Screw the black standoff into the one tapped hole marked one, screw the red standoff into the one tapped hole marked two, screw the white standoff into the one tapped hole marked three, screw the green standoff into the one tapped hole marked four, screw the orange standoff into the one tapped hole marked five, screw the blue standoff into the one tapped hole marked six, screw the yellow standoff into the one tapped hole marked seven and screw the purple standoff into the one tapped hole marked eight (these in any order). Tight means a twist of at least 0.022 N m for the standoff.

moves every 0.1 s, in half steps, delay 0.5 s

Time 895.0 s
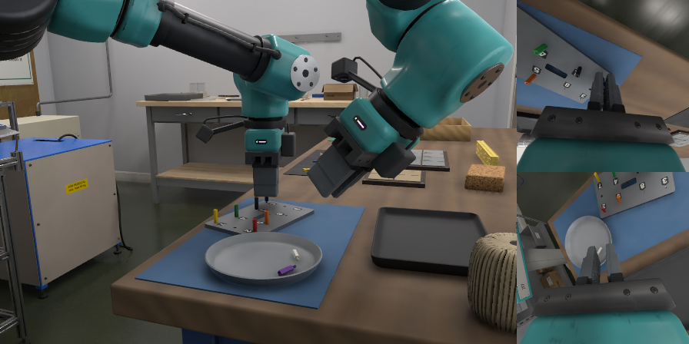C513 R517537381439573530565524572014 L500552433500600500524500597005

L500500500498606501500
L500500500500606500500
L500500500500604500500
L500500500500604500500
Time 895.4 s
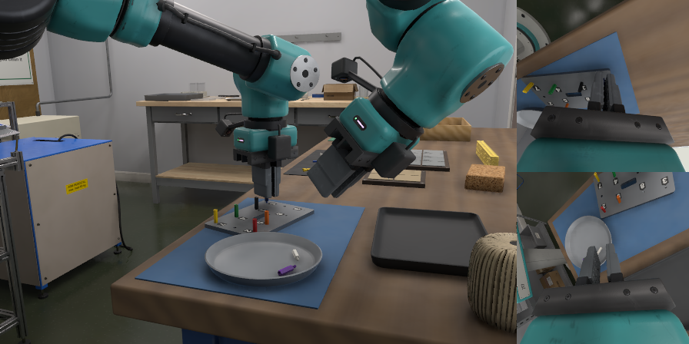C513 R517537381439573530565524572014 L500552433500600501587500550004

L500500500500606500500
L500500500500606500500
L500500500500604500500
L500500500500604500500
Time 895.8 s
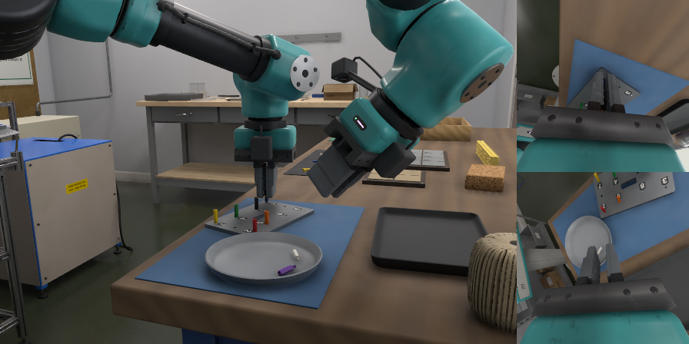C513 R517537381439573530565524572014 L500552433500600501596500473004

L500500500501606502500
L500500500501604502500
L500500500500604500500
L500500500500604500500
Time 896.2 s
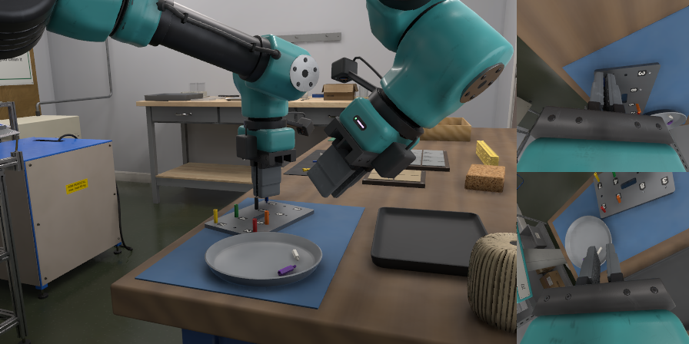C513 R517537381439573530565524572014 L500552433500600500556500417004

L500500500500604500500
L500500500500606500500
L500500500500606500500
L500500500500606500500
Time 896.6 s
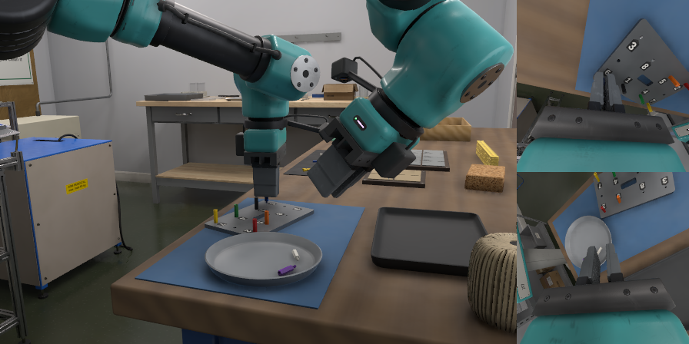C513 R517537381439573530565524572014 L500552433500600501470500405004

L500500500500606500500
L500500500500604500500
L500500500500604500500
L500500500500594500500
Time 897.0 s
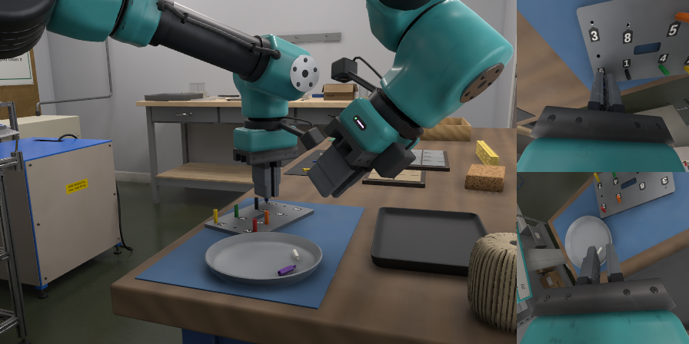C513 R517537381439573530565524572014 L500552433500600500411500454004

L500500500500570500500
L500500500500544500500
hold
L500500500500504500500
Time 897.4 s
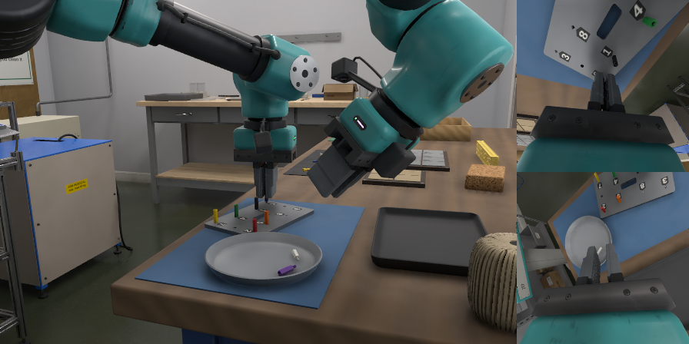C513 R517537381439573530565524572014 L500552433500600500405500532004

hold
hold
L500500500500480500510
L500500500500456500508
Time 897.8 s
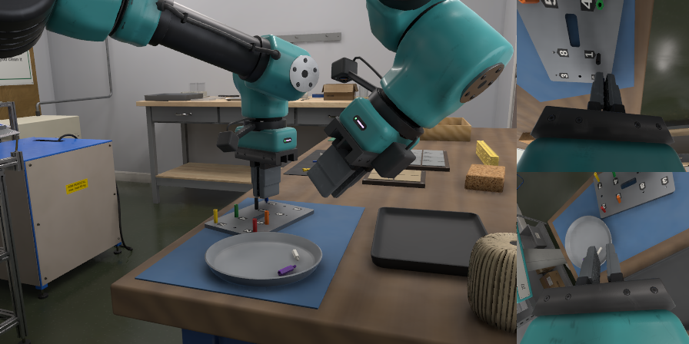C513 R517537381439573530565524572014 L500552433500600501428500570004

L500500500500430500500
L500500500500408500500
L500500500500398500500
L500500500500396500500
L500500500500394500500
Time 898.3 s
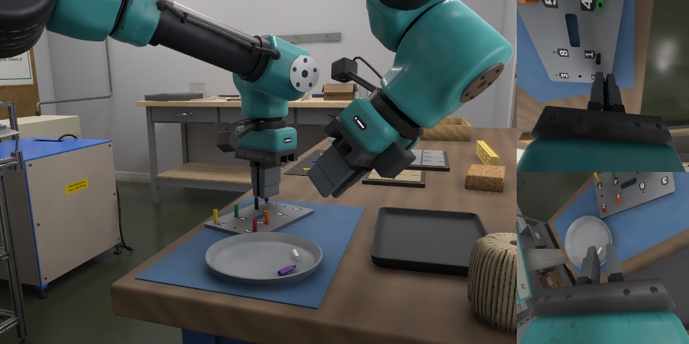C513 R517537381439573530565524572014 L500552433500600501426500567007

L500500500500396500500
L500500500500394500500
L500500500500396500500
L500500500500396500500
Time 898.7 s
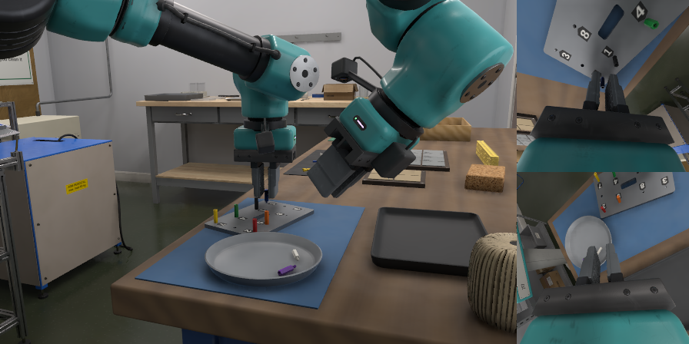C513 R517537381439573530565524572014 L500552433500600500402500519012

L500500500500394500500
L500500500501394502500
L500500500501396502500
L500500500500396500500
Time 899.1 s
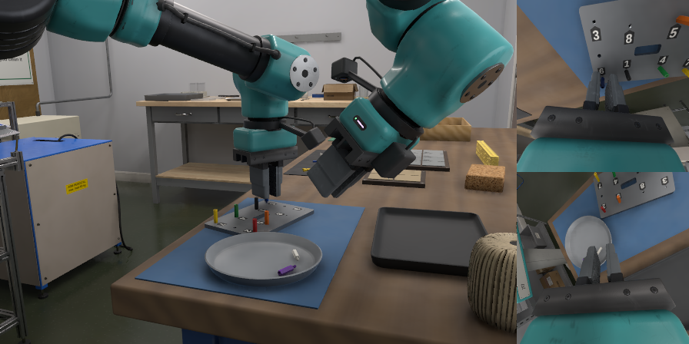C513 R517537381439573530565524572014 L500552433500600500424500435012

L500500500502394499500
L500500500502396499500
L500500500500396500500
L500500500500394500500
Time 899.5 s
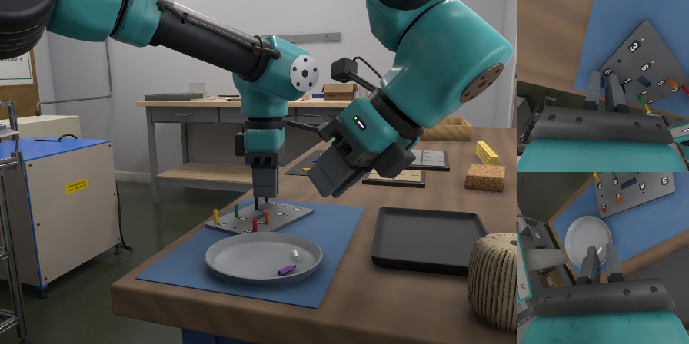C513 R517537381439573530565524572014 L499552433500600500494500400012

L500500500500396500500
L500500500500396500500
L500500500502396499500
L500500500502396499500
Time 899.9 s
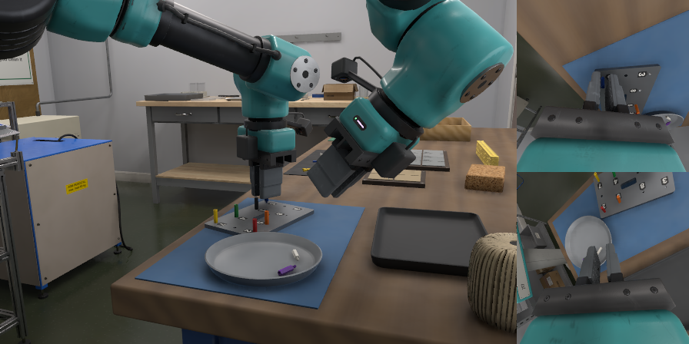C513 R517537381439573530565524572014 L500552433500600501559501419012

L500498500500396500500
L500500500500396500500
L500500500502396499500
L500500500502394499500
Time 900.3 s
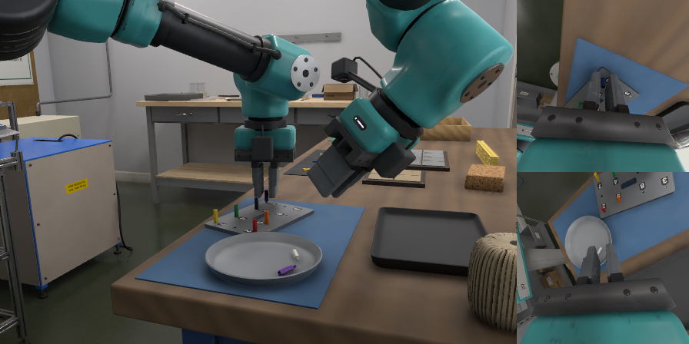C513 R517537381439573530565524572014 L499552433500600500599500486012

L500500500500394500500
L500500500500394500500
L500500500500412500500
L500500500500438500496
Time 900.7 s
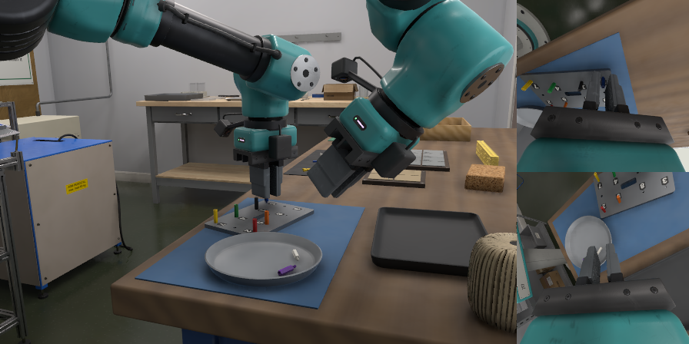C513 R517537381439573530565524572014 L499552433500600500573500569012

L500500500500480500500
L500500500500520500497
L500500500500558500497
L500500500500588500500
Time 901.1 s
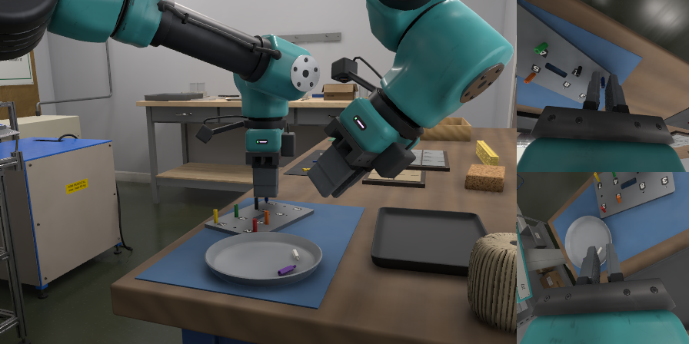C513 R517537381439573530565524572014 L499552433500600500502500600012

L500500500500602500500
L500500500500606500500
L502500499500604500504
L502500499498606501500
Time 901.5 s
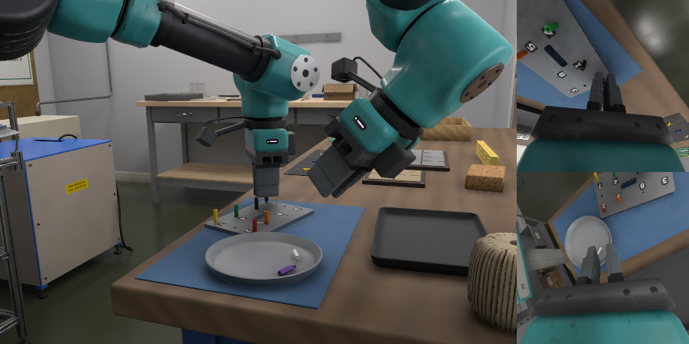C513 R517537381439573530565524572014 L499552433500600500483500598006

L500500500498606501500
L500500500497606499500
L500500500500606500500
L500500500500606500500
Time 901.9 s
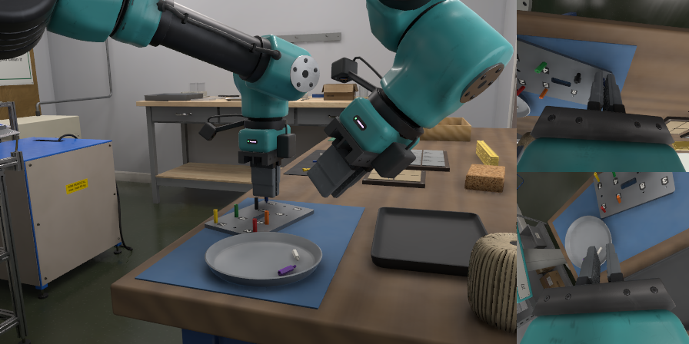C513 R517537381439573530565524572014 L499552433500600501552499586005

L500500500500604500500
L500500500498602501500
L498500501500604500500
L500500500500604500500
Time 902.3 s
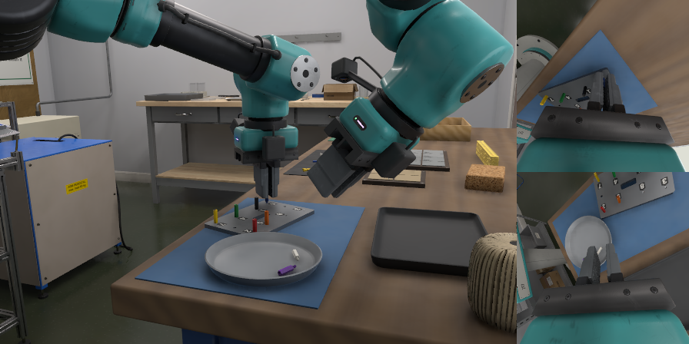C513 R517537381439573530565524572014 L500552433500600500595500532005

L500500500500606500500
L500500500500606500500
L500500500500606500500
L500500500500604500500
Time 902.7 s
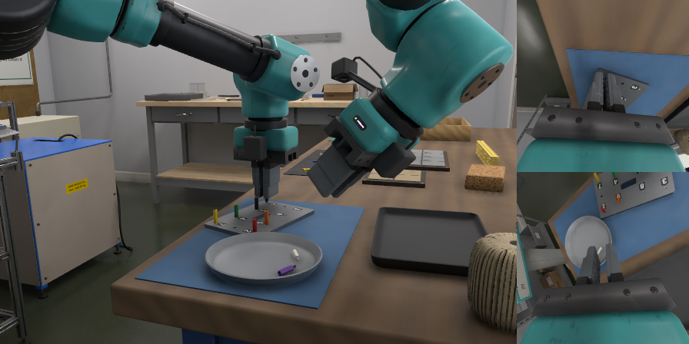C513 R517537381439573530565524572014 L500552433500600500584500446005

L500500500500604500500
L500500500500606500500
L500500500501604502500
L500500500500602500500
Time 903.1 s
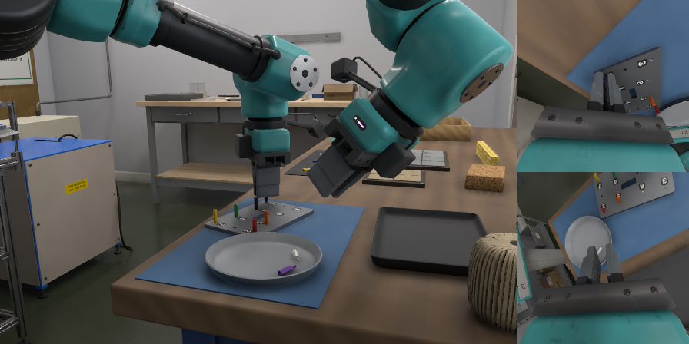C513 R517537381439573530565524572014 L500552433500600500519500402005

L500500500500606500500
L501500502500604500500
L501500502500606500500
L500500500500604500500
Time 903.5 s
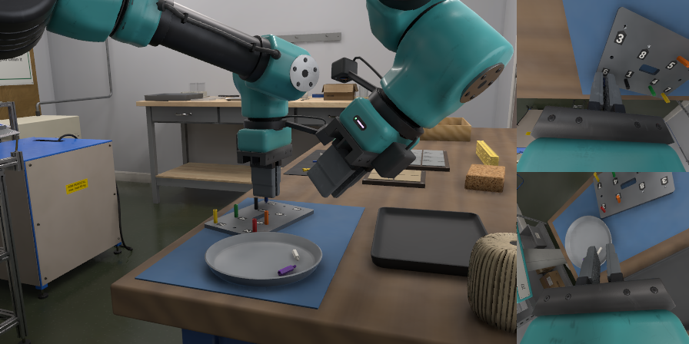C513 R517537381439573530565524572014 L500552433500600500443500418005

L500500500500606500500
L500500500500592500500
L500500500500570500500
L500500500500546500500
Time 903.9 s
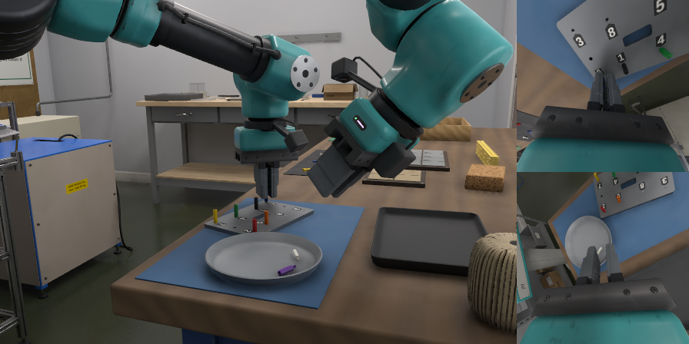C513 R517537381439573530565524572014 L500552433500600500401500483005

hold
hold
L500500500500500500500
hold
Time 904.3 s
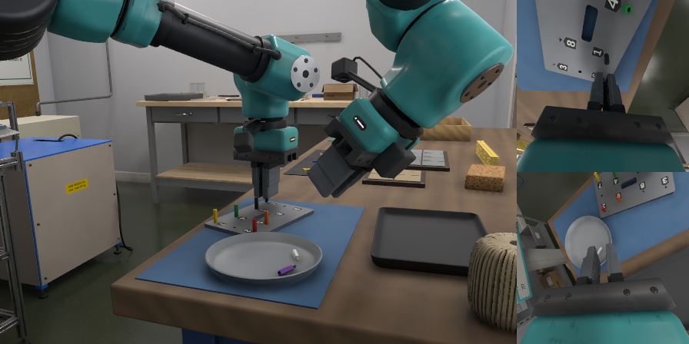C513 R517537381439573530565524572014 L500552433500600500417500555005

hold
L500500500500480500510
L500500500500458500508
L500500500500430500500
L500500500500406500500
L500500500500396500500
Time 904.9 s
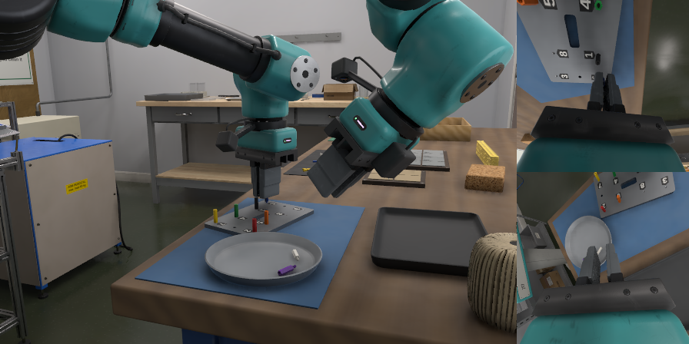C513 R517537381439573530565524572014 L500552433500600501430499571005

L500500500500396500500
L500500500502396499500
L500500500502396499500
L500500500500396500500
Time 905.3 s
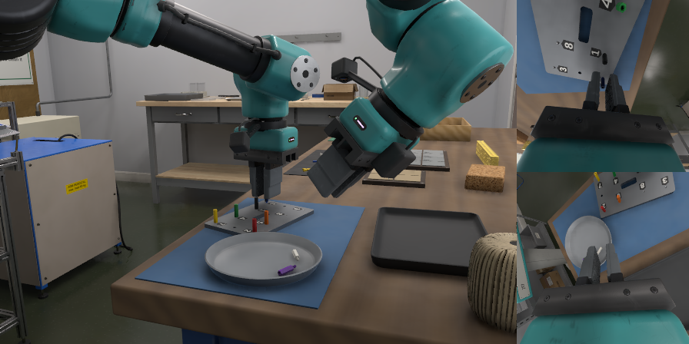C513 R517537381439573530565524572014 L500552433500600500412500547013

L500500500500396500500
L500500500500396500500
L500500500500394500500
L500500500500396500500
